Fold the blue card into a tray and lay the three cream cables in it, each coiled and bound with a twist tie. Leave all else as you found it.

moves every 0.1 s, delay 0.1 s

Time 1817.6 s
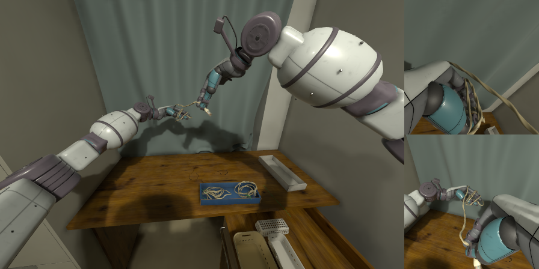C523 R501523374454589494488501599000t519551653i531564655m507562654e623534312 L473563451593535492491501400015t523458652i530422655m506422654e392566322 E500524

R523498516502505490500 L477545486500500503500e479522484
R524499516501506489500 L477546486500501503500m498477503e482522484
R523499515501506489500 L478546486500501503500
R520498514501505490500 L478541487500500503500i502486501
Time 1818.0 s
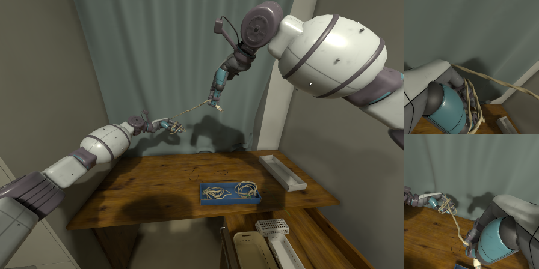C523 R512522380468595498497501600000t519551653i531564655m507562654e622528311 L463582445592539492491501400015t522458652i530422655m506422654e383576315 E500524

R513499508501503494500 L486526492
L494510498
Lm497478503
Li501485502
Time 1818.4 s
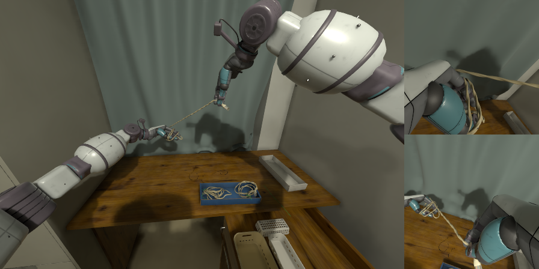C523 R517522384475597500501500600000t519551653i531564655m507562654e622525311 L459591442591541493491502400015t522458652i530423654m506422654e379581310 E500524

hold
hold
hold
hold
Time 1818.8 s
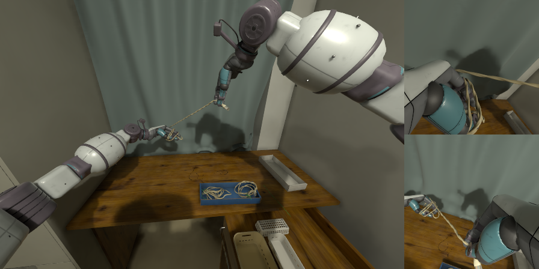C523 R517523384475597500501500600000t519551653i531564655m507562654e621525311 L459591442591542492491502400015t522458652i530422655m506421655e379581310 E500524

Lm497479502
hold
R502498503 L498503497
R504496509 L496511489
R506495514 L493518481
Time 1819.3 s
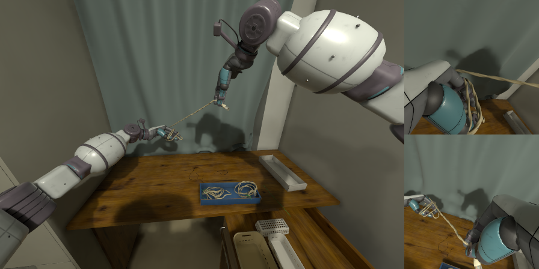C523 R517522384475597500501500600000t519551653i531564655m507562654e621525311 L459591441591542492491502400015t522457652i530422655m506422654e378582310 E500524

R506495516 L492520478e482509482
R506495517 L493518478
R507494519 L494515477
R508495522 L494516476
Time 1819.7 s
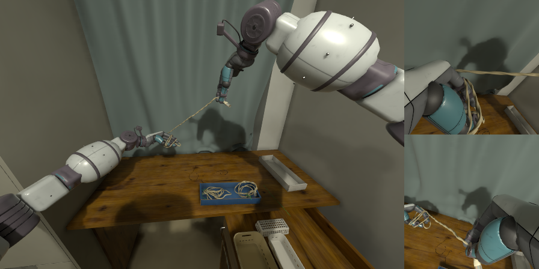C523 R519521391475597500500500600000t519551653i531564655m507562654e620524312 L456599433591541492491502400015t522457652i530422655m506422654e371586303 E500524

R507493524 L494513477
R507491526 L493510477
R506491528501500500500e490493505 L493509476m496479503
R505492524 L494507480
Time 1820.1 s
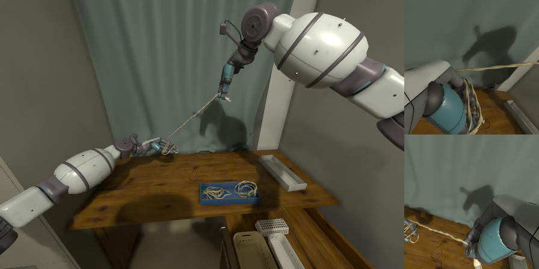C523 R523518400475597500500501600000t519551653i531564655m507562654e616524314 L454605423591541492491501400015t522457652i530422655m506422654e363589294 E500524

L496504489
R502497504 Lm497479503
hold
Lt499536501
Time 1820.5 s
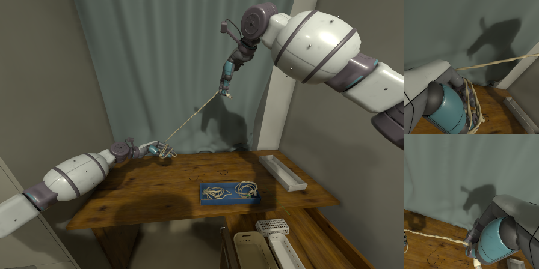C523 R524516406475597500500500600000t519551653i531564655m507562654e614521315 L453606417591541492491502400015t522457652i530422655m506421655e360589289 E500524

Lm497480502
hold
Lm497481502
Lt499537502
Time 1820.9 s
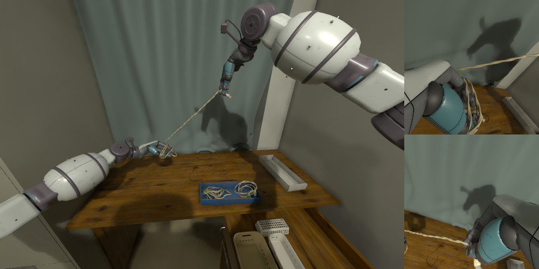C523 R524516406475597500501500600000t519551653i531564655m507562654e614521315 L453606417591541492490501400015t523457651i530422655m506421655e360589289 E500524

hold
hold
hold
R502498499 L498503501
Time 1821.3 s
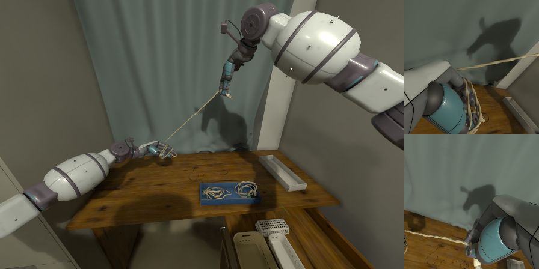C523 R524516406475597500501500600000t519551653i531564655m507562654e614521315 L453606417591541492490501400015t522458652i530422655m506421655e360590289 E500524

R503497499 L496505501t499536501
R504497499 L495507501m498481502e500499500
R505497500 L495507502t498536501e500499500
Le500501500
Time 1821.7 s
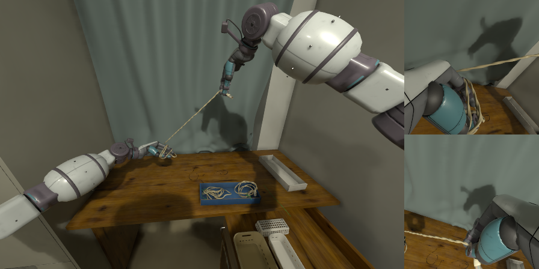C523 R524516406475597500501500600000t519551653i531564655m507562654e614521315 L452607417591542492490502401015t522457652i530422655m506421655e360590289 E500524

Lm497481503
hold
hold
hold
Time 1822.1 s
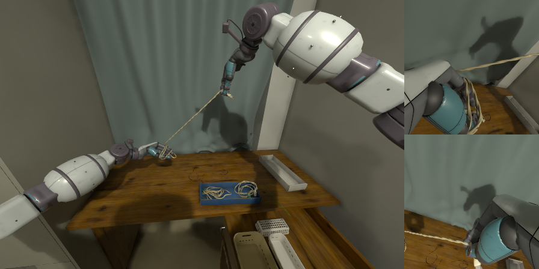C524 R525516406475597500501500600000t519551653i531564655m507562654e614521315 L452608417590542492490502401015t522457652i530422655m506422655e360590289 E500524

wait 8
Lm497482502
hold
hold
hold
hold
Lm496482503
hold
hold
R503496499 L497504501
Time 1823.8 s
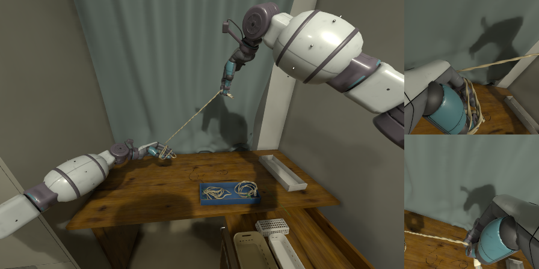C523 R525516406475597500501500600000t519552653i531564655m507562654e614521315 L452608417590542492490502401015t522457652i530422655m506422654e360590289 E500524

R504496499 L496506501
R504496500 L496507501
R504495500 L495507502
L495506502
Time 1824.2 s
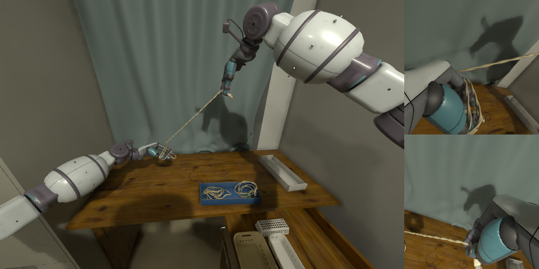C523 R526516406475597500500500600000t519552653i531564655m507562654e615521315 L451609417590542491489502401015t522457652i530422655m506421655e360590289 E500524

hold
hold
Lm497483502
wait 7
R491492490 L511498510
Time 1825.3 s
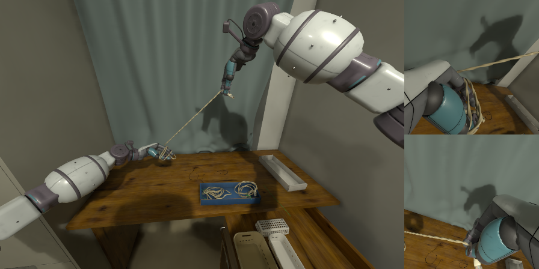C523 R526516406476597500500500600000t519552653i531564655m507562654e615521315 L451610417590543491489503401015t522457652i530422655m506422654e360591289 E500524

R479489480 L527492520i501486501
R472488473 L537486526
R471493472 L537481526m497483503e526489530
R472493469 L536477528t498536501e527485531
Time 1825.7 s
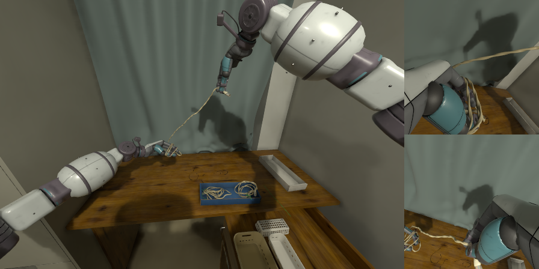C523 R520512401475597501501499600000t519552653i531564655m507562654e613520315 L458608422590542491490502401015t522457652i530422654m506422654e367590296 E500524

R473492465 L535470531i502485502e530482533
R475496464499499501500 L533468532e532481533
R477497465499498503500 L531462532
R478500469499497506500 L528456529500499499500t498514502i501497500m500497500
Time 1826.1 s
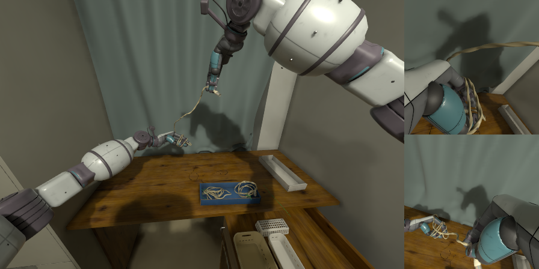C523 R508510388475597501501499600000t519552653i531564655m507562654e611517316 L473598435591540491490500400014t522456651i529422654m505421655e379584310 E500524

R479506473499495508500e506508499 L526454524500500498500t499502501i500504499m500502499
R481512478498494510500e509517500 L522450520500500497500t500495499i500508498m500505498
R482515481498493513500e512526500 L520447517500499496500m500503499
R482519485498492515500 L519447515499499496500t500499500i500502499m500501500
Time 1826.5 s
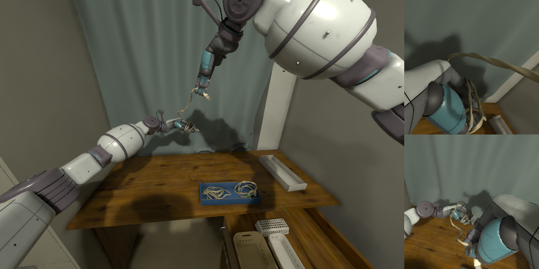C523 R498512374465594498495500600000t519552653i531564655m507562654e613520315 L485577447592538490490500401006t522453651i529427653m506426653e392574321 E500524

R482522487497492516500 L519447513500499495500t500504502i500499501m500499501e520474514
R484527490496492518500 L518448510500500495500t500506502e518475512
R485534493496492520500 L515450507500500494500t500506502i501498501e516478510
R488542498495492523500 L514451504499499493500
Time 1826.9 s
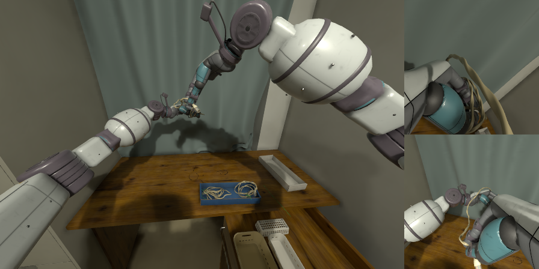C523 R489520368446584490484501599000t519552653i531564655m507562654e618535316 L493555453595531491490501400003t522452651i529429653m506428653e400564327 E500524

R490546503494492525500 L512452501499499492500i501499501m500499501
R492552507492492526500 L511456496499500492500t499505501
R493553510492493527500e510574481 L509458493500500492500i500499501
R495554517493495526500 L505456487500500492500m499499501
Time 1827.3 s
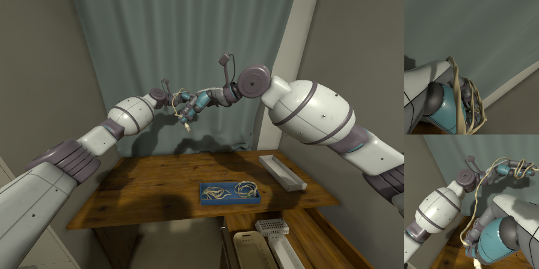C523 R483538367424561477472501596000t519552653i531564655m507562654e624562312 L499535453597521491491500400004t522453651i530428654m507429653e405557329 E500524

R499553523493497524500 L501457481499500492500t500504501e485489494
R502553530493498522500 L497459474499500492500e477489491
R504551536493500520500 L495459469500500493500
R505547543494500517500 L494465464500500495500
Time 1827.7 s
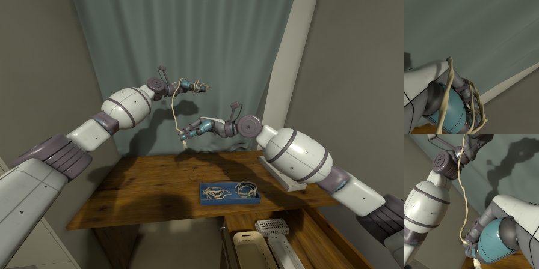C523 R482558376410530468466500594000t519552653i531564655m507562654e623590304 L500516446599510491491500400005t522455652i529428654m506430654e399553327 E500524

R506540548495501513500 L494471460500501496500
R507528552497501508500 L493479455e462492480
R507519555499502503500 L492486452e460490476
R507507556500504501500 L492494449e460492473
